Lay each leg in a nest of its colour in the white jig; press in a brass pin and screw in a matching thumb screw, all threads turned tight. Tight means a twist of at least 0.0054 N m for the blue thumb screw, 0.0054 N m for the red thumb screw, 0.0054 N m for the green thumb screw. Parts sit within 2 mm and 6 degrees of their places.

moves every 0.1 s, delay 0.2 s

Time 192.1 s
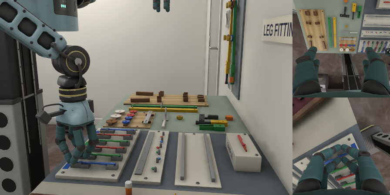C513 R456572400500600499420501560000t519493631i519507631m481508631r481493631e406466373 L513479519500600500488500401112t519566631i519434631m481434631r481566631e483438588

hold
hold
R498500501
R498501501
R497502501
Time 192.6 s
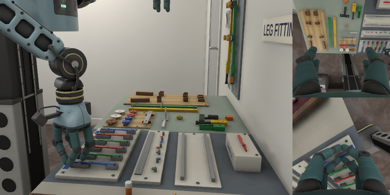C513 R456572400500600500421500561000t519493631i519507631m481508631r481493631e406466373 L512479519500600500488500401112t519566631i519434631m481434631r481566631e483438588

R498503501
R498502502
R498501502
hold
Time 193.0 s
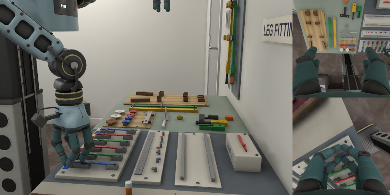C513 R455573400500600500421500561000t519493631i519507631m481508631r481493631e406466373 L512479519500600500488500401112t519566631i519434631m481434631r481566631e483438588

R498499502
R497499502m500498499
hold
R498500502
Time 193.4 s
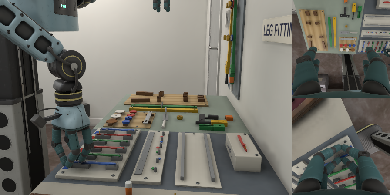C513 R455573400500600500421500561000t519493631i519507631m481508631r481493631e406466373 L512479519500600500488500401112t519566631i519434631m481434631r481566631e483438588

R498500502500499500500
R499500501500493500500
R499499500500486500500
R500499499500481499500
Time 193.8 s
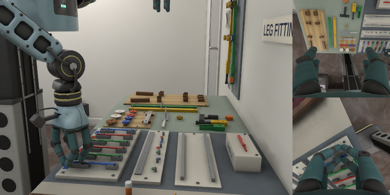C513 R454573401500600500420500560000t519493631i519507631m481508630r481493631e406466373 L512479519500600500488500401112t519566631i519434631m481434631r481566631e483438588

R500499499499479499500
R501500499499478500500
R501500500500478500500
R501500500500478500500
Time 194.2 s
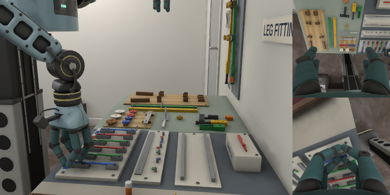C513 R454573400500600500409500542000t519493631i519507631m481508630r481493631e406466373 L512479519500600500488500401112t519566631i519434631m481434631r481566631e483438588

R500500500500479500500
R499499500500485500500
hold
hold
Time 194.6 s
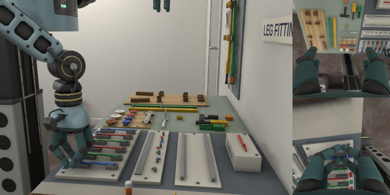C513 R455574400500600500401500516000t519493631i519507631m481508630r481493631e406466373 L513479519500600500488500401112t519566631i519434631m481434631r481566631e483438588

R499500501
R498500501
hold
R498499501
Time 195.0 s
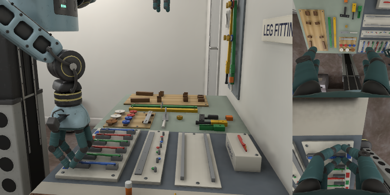C513 R455574400500600500401500513000t519493631i519507631m481508630r481493631e406466373 L512479519500600500488500401112t519566631i519434631m481434631r481566631e483438588

R498499501
hold
R498500501
hold
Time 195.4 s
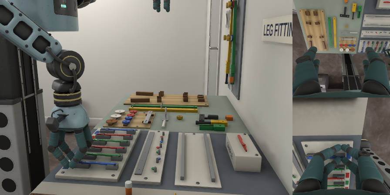C513 R454573400500600500401500513000t519493631i519507631m481508630r481493631e406466373 L512479519500600500488500401112t519566631i519434631m481434631r481566631e483438588

R498499501
hold
hold
hold
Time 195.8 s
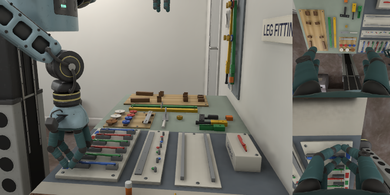C513 R454574400500600500401500513000t519493631i519507631m481508630r481493631e406465373 L513479519500600500488500401112t519566631i519434631m481434631r481566631e483438588

hold
R500500501
hold
hold
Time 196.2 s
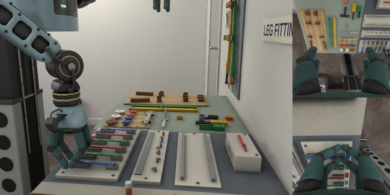C513 R454573400500600500401500514000t519493631i519507631m481508630r481492631e406465373 L513479519500600500488500401112t519566631i519434631m481434631r481566631e483438588

R500499501
R501499501
hold
hold
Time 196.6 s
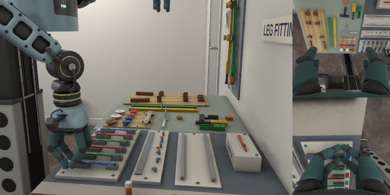C513 R454574400500600500401500514000t519493631i519507631m481508630r481492631e406466373 L512479519500600500488500401112t519566631i519434631m481434631r481566631e483438588

R500499501
R501499501
hold
hold
hold
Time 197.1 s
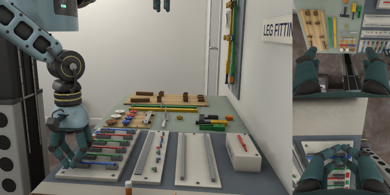C513 R455573400500600500401500514000t519493631i519507631m481508630r481492631e406466373 L512479519500600500488500401112t519566631i519434631m481434631r481566631e483438588

hold
hold
R499500501
R498500501
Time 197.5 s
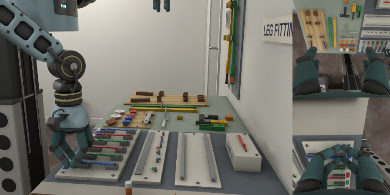C513 R455573400500600500401500513000t519493631i519507631m481508630r481492631e406466373 L512479519500600500488500401112t519566631i519434631m481434631r481566631e483438588

hold
R497499501
hold
R497499501
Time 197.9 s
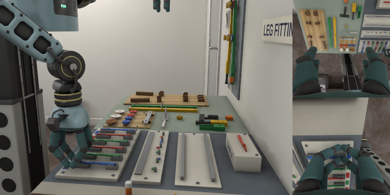C513 R454574400500600500401500513000t519493631i519507631m481508630r481492631e406466373 L513479519500600500488500401112t519566631i519434631m481434631r481566631e483438588

hold
hold
hold
hold
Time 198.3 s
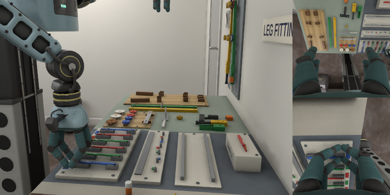C513 R454573400500600500401500513000t519493631i519507631m481508630r481492631e406466373 L512479519500600500488500401112t519566631i519434631m481434631r481566631e483438588

hold
R501500501
hold
hold
Rt500499500i500499499m500499500r500501499
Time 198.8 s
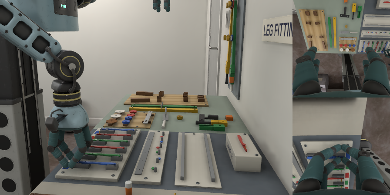C513 R454574400500600500401500514000t519493631i519507631m481508630r481492631e406466373 L512479519500600500488500401112t519566631i519434631m481434631r481566631e483438588

Rt500497500i500503500m500502500r500498500
R499499501t500495500i500505500m500504500r500496500
Rm500504500r500496500
hold
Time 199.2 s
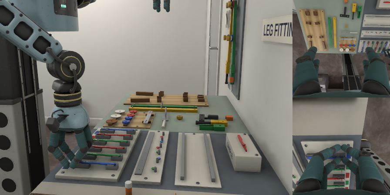C513 R454574400500600500401500513004t519490631i519510631m481510631r481490631e406466373 L513479519500600500488500401112t519566631i519434631m481434631r481566631e483438588

hold
hold
R499499501
R498494501
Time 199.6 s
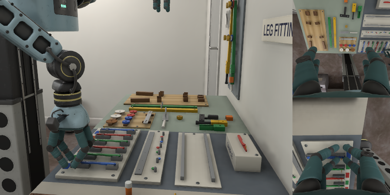C513 R454574400500600500401500513007t519488631i519512631m481512631r481488631e406466373 L513479519500600500488500401112t519566631i519434631m481434631r481566631e483438588

R496490501
R492490502
R489493502
R491496502
R494498501
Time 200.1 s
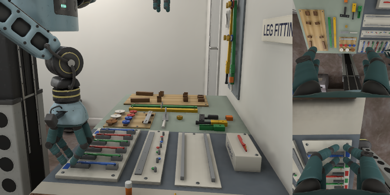C513 R453571400500600500401500514007t519488631i519512631m481512631r481488631e403464373 L513479519500600500488500401112t519566631i519434631m481434631r481566631e483438588

hold
hold
hold
R499501501
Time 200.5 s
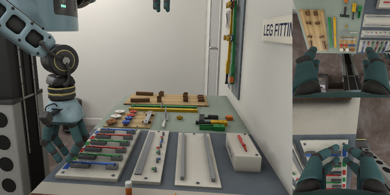C513 R451570400500600500401500514007t519488631i519512631m481512631r481488631e402463373 L513479519500600500488500401112t519566631i519434631m481434631r481566631e483438588

R499502501
R499503500
R500503500
R501503500
R501504500
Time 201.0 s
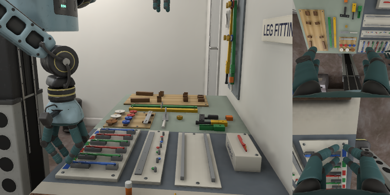C513 R451571400500600500401500513007t519488631i519512631m481512631r481489631e403463373 L512479519500600500488500401112t519566631i519434631m481434631r481566631e483438588

R500504499
R499504499
Rr500496502
Rr500495503
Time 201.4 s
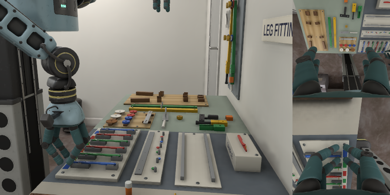C513 R452572400500600500401500513007t519488631i519512631m481512631r481491629e403464373 L512479520500600500488500401112t519566631i519434631m481434631r481566631e483438588

Rr500494503
Rr500493504
Rr500492504
Rr500492504
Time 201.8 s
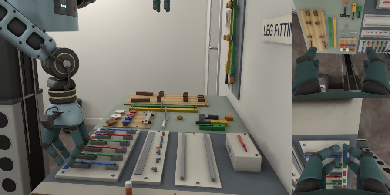C513 R452572400501600501401500513007t519488631i519512631m481512631r481491629e403464373 L512479520500600500488500401112t519566631i519434631m481434631r481566631e483438588

Rr500491505
Rr500491505
R499504499r500490505
R499506499
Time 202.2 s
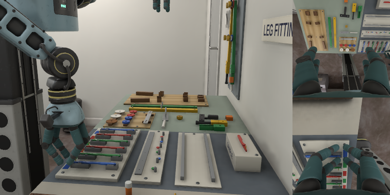C513 R452572400501600501401501513007t519488631i519512631m481512631r481491630e403464373 L512479520500600500488500401112t519566631i519434631m481434631r481566631e483438588

R498507499r500489504
Rr500488504
Rr500487505
R498507499r500486505
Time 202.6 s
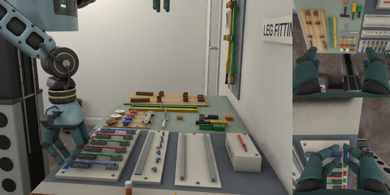C513 R452572400501600501401501513007t519488631i519512631m481512631r481492630e403464373 L512479520500600500488500401112t519566631i519434631m481434631r481566631e483438588

Rr500485506
Rr500484506
hold
Rr500483506
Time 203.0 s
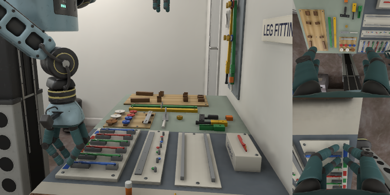C513 R452572400501600501401501513007t519488631i519512631m481512631r481491630e403464373 L512479520500600500488500401112t519566631i519434631m481434631r481566631e483438588

Rr500482506
R498508498r500481506
R497509498
Rr500481506
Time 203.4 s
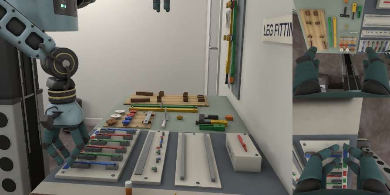C513 R452572400501600501401501513007t519488631i519512631m481512631r481490630e403464373 L512479520500600500488500401112t519566631i519434631m481434631r481566631e483438588

R497510498
hold
Rr500481506
Rr500481507
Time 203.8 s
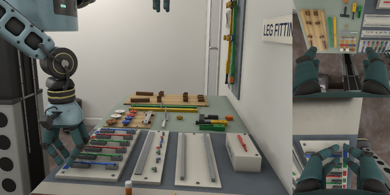C513 R452572400502600501401502513007t519488631i519512631m481512631r481489630e403464373 L512479520500600500488500401112t519566631i519434631m481434631r481566631e483438588

hold
Rr500480507
hold
R498509499
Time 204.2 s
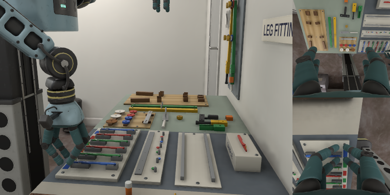C513 R452572400502600501401502513007t519488631i519512631m481512631r481489630e403463373 L512479520500600500488500401112t519566631i519434631m481434631r481566631e483438588

R498506499
R498503500r500479506
R498501501r500480506
R499498501r500495501
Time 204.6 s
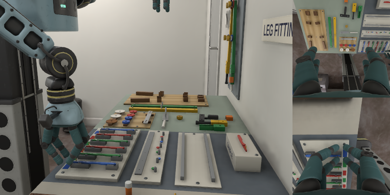C513 R451572400501600501401501513007t519488631i519512631m481512631r481481634e403463373 L512479520500600500488500401112t519566631i519434631m481434631r481566631e483438588

R498492502r500512496
R497493502r500516495
hold
hold
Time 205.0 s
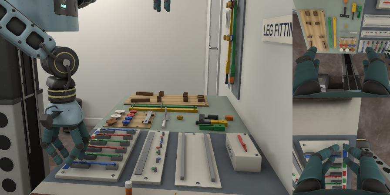C513 R451571400500600500401500514007t519488631i519512631m481512631r481481634e402463373 L513479519500600500488500401112t519566631i519434631m481434631r481566631e483438588

hold
Rr500502499
hold
R500498501
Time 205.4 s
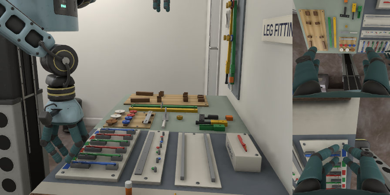C513 R451571400500600500401500514007t519488631i519512631m481512631r481487632e402463373 L513479519500600500488500401112t519566631i519434631m481434631r481566631e483438588

R504493501
R508490501
R507491500
hold
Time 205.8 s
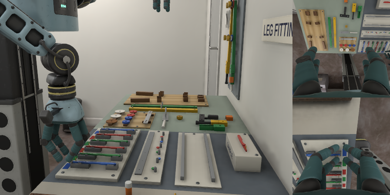C513 R453568400500600500401500513007t519488631i519512631m481512631r481488631e402463373 L512479519500600500488500401112t519566631i519434631m481434631r481566631e483438588

hold
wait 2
Rt500496501i500504501m500503501r500497501
Rt500482505i500518505m500517505r500483505
Rt500463504i500537504m500537504r500463504
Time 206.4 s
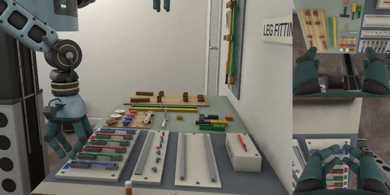C513 R453568400500600500401500513007t519488631i519512631m481512631r481488631e402463373 L512479519500600500488500401112t519566631i519434631m481434631r481566631e483438588

Rt500457500i500547500m500547500r500453500
Rt500463496i500540496m500540496r500460496
hold
hold
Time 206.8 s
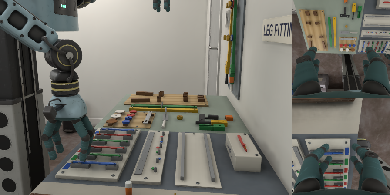C513 R453568400500600500401500513083t519449635i519549635m481549635r481452636e402463373 L513479519500600500488500401112t519566631i519434631m481434631r481566631e483438588

hold
Rt500500499i500500499m500500499r500499499
R501499501500503500500t500511500i500489500m500488500r500511500
R503499501500508500500i500488500r500511500
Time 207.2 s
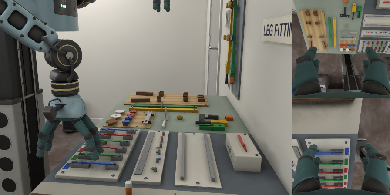C513 R453568400500600500401500513112t519435631i519565631m481565631r481435631e402463373 L513479519500600500488500401112t519566631i519434631m481434631r481566631e483438588

R507499501500514500500t500511500i500489500m500488500r500511500
R509500501499519500500t500510499i500489499m500489499r500510499
R512500501499524500500t500510499i500489499m500489498r500510499
R514500501500528500500t500511494i500489494m500489492r500510496
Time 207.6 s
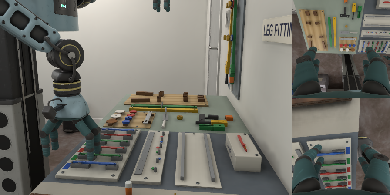C513 R455568400500600500404500527088t519448632i519552631m481551631r481447632e404463373 L512479519500600500488500401112t519566631i519434631m481434631r481566631e483438588

R516500501500531500500t500513487i500487487m500486486r500511489
R516500501500532499500t500516483i500483483m500484483r500516484
R517500502500532499500t500513485i500486485m500487486r500515484
R517500503500532499500t500510490i500490489m500490490r500512488
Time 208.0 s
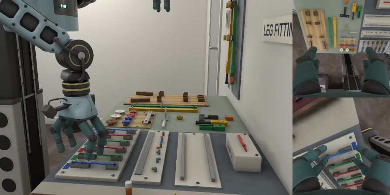C513 R461568400500600500421500562049t518468617i519533619m481532617r481465621e407466372 L513479519500600500488500401112t519566631i519434631m481434631r481566631e483438588

R517500503500532500500t500509494i500492493m500492494r500508491
R517500503500532500500t500509497i500492496m500492496r500508495
R518500503500532500500t500509499i500491498m500491498r500508497
R518500504500532500500t500505500i500494499m500494499r500509499e518504500
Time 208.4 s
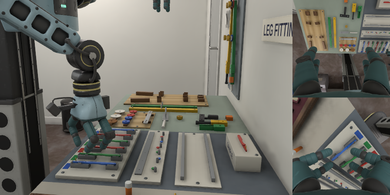C513 R467568401500600500446500584030t519478609i519524610m481523610r481475610e412468373 L513479519500600500488500401112t519566631i519434631m481434631r481566631e483438588

R519500504500532500500t500503500i500494499m500495500r500506499e519506502
R520500504499532500500i500498499m500499499r500501499e519506502
R519501504499532500500t500503499i500497499m500497499r500502499e518506502
R520501504500532499500t500501499m500498499
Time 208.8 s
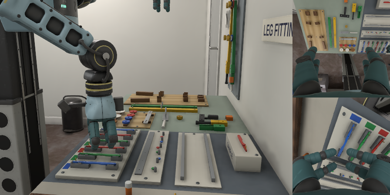C513 R473569402500600500481500598017t519483609i519517609m481517609r481482609e417470373 L513479519500600500488500401112t519566631i519434631m481434631r481566631e483438588

R521501504500532499500t500501499i500498499m500497499r500503499
R522501504500532499500t500499501i500500501m500500501r500501501
R522501504500532500500t500499501i500500501
R522501504500532500500r500500501
